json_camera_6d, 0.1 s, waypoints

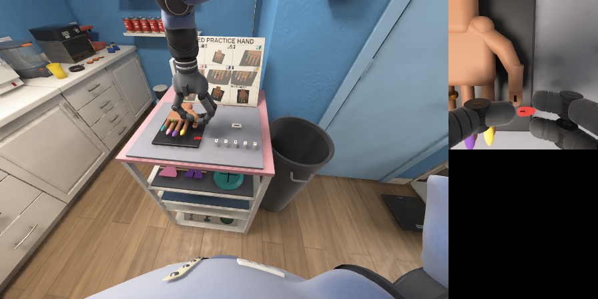R -104 -110 559, 0 67 74, 99 12 -11, 15, tips 0 -20 159, 15 18 160, -15 18 160. Camera 430, 0 -67 -74
{"arm": {"position": [-0.104, -0.110, 0.559], "rotation": [0.161, -0.736, 0.658, 0.987, 0.118, -0.110], "gripper": 0.015, "thumb": [0.000, -0.020, 0.159], "index": [0.015, 0.018, 0.160], "middle": [-0.015, 0.018, 0.160]}}

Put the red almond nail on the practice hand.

{"arm": {"position": [-0.103, -0.105, 0.555], "rotation": [0.449, -0.666, 0.596, 0.894, 0.333, -0.301], "gripper": 0.022, "thumb": [0.000, -0.023, 0.159], "index": [0.015, 0.022, 0.160], "middle": [-0.015, 0.022, 0.160]}}
